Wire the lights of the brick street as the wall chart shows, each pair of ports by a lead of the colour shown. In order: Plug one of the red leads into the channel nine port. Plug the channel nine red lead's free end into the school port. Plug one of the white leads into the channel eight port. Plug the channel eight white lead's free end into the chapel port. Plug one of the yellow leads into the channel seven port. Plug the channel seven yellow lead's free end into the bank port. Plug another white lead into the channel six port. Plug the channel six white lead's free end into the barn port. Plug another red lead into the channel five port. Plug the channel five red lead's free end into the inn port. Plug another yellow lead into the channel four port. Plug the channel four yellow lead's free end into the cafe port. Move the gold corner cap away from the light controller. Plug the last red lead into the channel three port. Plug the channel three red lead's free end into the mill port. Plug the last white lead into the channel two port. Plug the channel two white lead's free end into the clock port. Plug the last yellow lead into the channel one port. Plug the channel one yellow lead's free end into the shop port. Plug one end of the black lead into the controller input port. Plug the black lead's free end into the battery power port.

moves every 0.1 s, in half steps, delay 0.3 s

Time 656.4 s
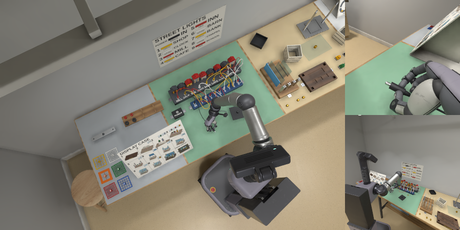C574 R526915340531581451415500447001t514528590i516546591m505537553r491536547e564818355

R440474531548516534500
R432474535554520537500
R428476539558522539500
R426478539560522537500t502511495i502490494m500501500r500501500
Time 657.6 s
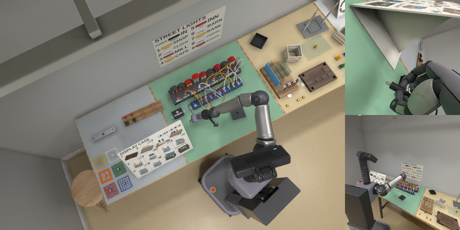C574 R497907357481595524406489469001t514529590i516546591m505538553r491537547e582819359

R418496542559528523500
R414498542551526518500
R418502538537518514500e413544478
R426504533526512509500
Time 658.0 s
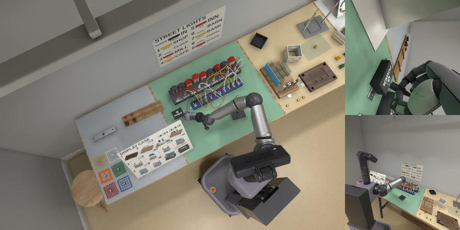C574 R483905367475574563403484481001t514529590i516547591m505538553r491537547e578833362

R445504523
R463504514
Rt503518488i504483487
Rt502514492i503486491m500500499r500500499
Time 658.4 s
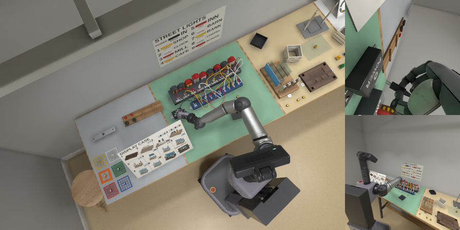C574 R471905374478558578403480487001t514529590i516546591m505538553r491537547e564840359

Rt502509495i502490494
Ri502491495
hold
hold
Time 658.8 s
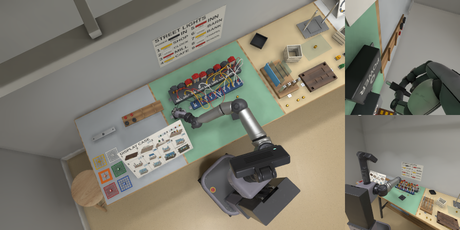C574 R467905376478556580403479488001t514529590i516546591m505538553r491537546e560842357

hold
hold
hold
hold
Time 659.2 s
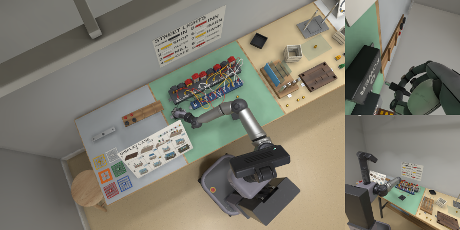C574 R467905376478556580403479488002t515528590i517546591m505538552r491537546e559842357

R500506500502500500500
R500514500504502500500
R500522498
R500524498504502500500
R500522498504500500500
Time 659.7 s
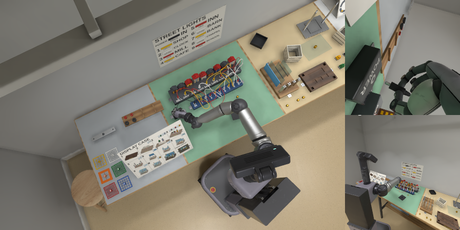C574 R467906376478555580403479488002t515528590i517546591m505538552r491537546e559842357

R500518498e498520498
R500514498
R500508498
hold
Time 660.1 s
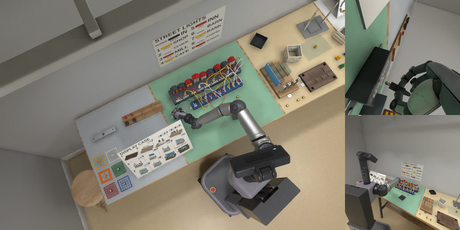C574 R467910376478553582403479488002t515528590i517546591m505538552r491537546e558845356

Rt502512494i501489493r500500501
Rt502514493i501487491m500500501
R500502498t503516492i502485490
Rt504518490i504484489
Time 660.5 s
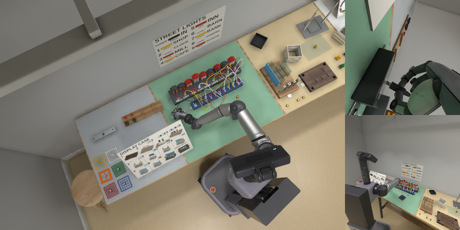C574 R467911376478553582403479488002t514528590i517546591m505538552r491537546e558846356

Rt504519488i504482487
R498502498t504520487i504482486
R498504498
R498506496
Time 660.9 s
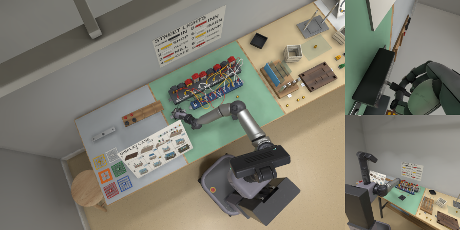C574 R467911376478553582403479488001t514528590i516546591m505538553r491537547e558847356

R496506494
R496508492
R494512490
R496514492
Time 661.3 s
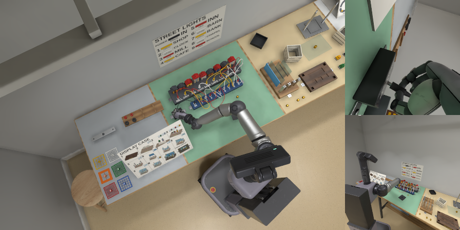C574 R467911376478553582403479488001t514529590i516546591m505538553r491537547e558847356

R496518492498500502500
R498520496
R500520496498498504500
R500522496
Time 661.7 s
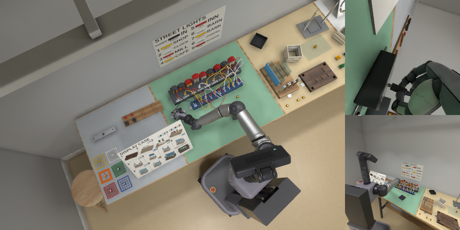C574 R466912376478553582403479488000t512529590i516546591m505538553r491537547e557847355

R500524496
R500524496498500500500
R500526496498500500500
hold
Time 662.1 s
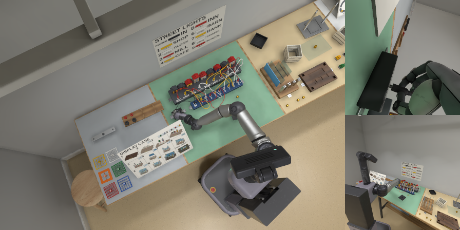C574 R466913375477553582404476488000t511530589i516546591m505538553r491537547e557849355

R500518500500500500500
Rt508520488i505480486
hold
hold
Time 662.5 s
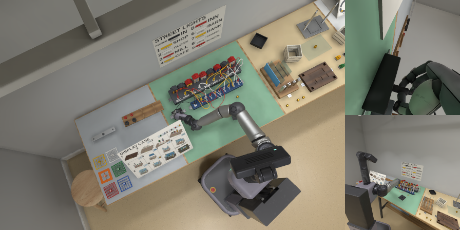C574 R466914375476553582404475488000t510530589i516547591m505538553r491537547e557850355

R500508500
R500498500500500500500
R500494500
R502492500
R502492500
R502492500t506520488i504481487
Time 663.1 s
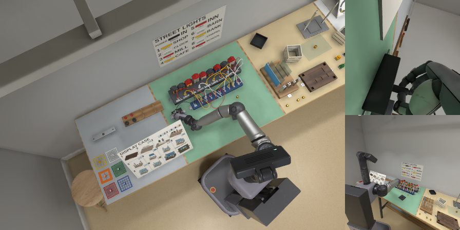C574 R466914375476553582404475488000t510530589i516546591m505538553r491537547e557850355

Rt505516491i503485490m500500499r500500499
Rt505515492i503486491
Rt505517490i503484489
Rt506520488i504482487
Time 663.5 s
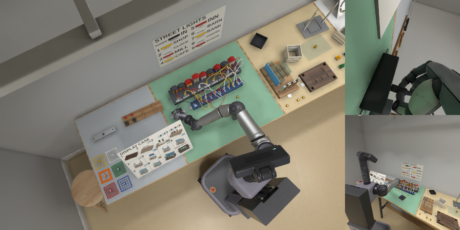C574 R466913375476553582404475488000t511529590i516546591m505538553r491537547e558849355

Rt506521486i504481485r500500501
Rt506522486i505480485
Rt503512494i502489493
R500498498t499500500i500499500r500500499
